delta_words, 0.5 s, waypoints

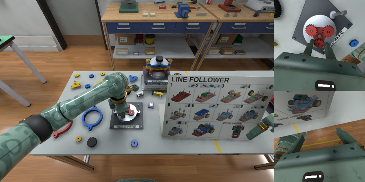R 496 452 153, 0 99 -11, 100 0 1, 110. L -75 511 289, 0 100 1, 35 1 -94, 37. Base. Head 0 50. Camera 567, 0 77 64, 100 0 0

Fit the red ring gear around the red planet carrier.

L left 2 up 53 tipaway 0 close 1 B500500500 E499501
